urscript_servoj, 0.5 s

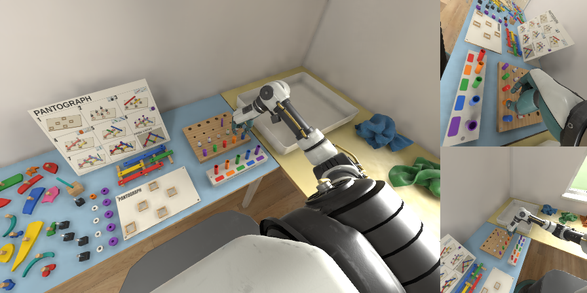R joints 12 46 102 78 -85 -50, 435 -348 135, 0 1 -100, 45 89 1, 10, tips 15 30 125, 15 64 126, 6 45 71, -10 41 64, -21 39 59. Torso joints 361. Base. Head -29 54. Camera 69 -41 702, 50 -28 -82, -48 -88 1
servoj([0.2138, 0.8030, 1.7801, 1.3638, -1.4898, -0.8765])
rq_move(229)
set_thumb([0.015, 0.030, 0.125])
set_index([0.015, 0.064, 0.126])
set_middle([0.006, 0.045, 0.071])
set_ring([-0.010, 0.041, 0.064])
set_little([-0.021, 0.039, 0.059])
set_torso([0.361])
set_base([0.000, 0.000, 0.0000])
set_head([-0.5027, 0.9339])

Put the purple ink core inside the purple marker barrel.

servoj([0.4245, 0.5519, 1.5697, 0.9729, -1.4634, -0.6668])
rq_move(231)
set_index([0.015, 0.065, 0.126])
set_middle([0.006, 0.044, 0.073])
set_ring([-0.010, 0.040, 0.065])
set_head([-0.5031, 0.9322])
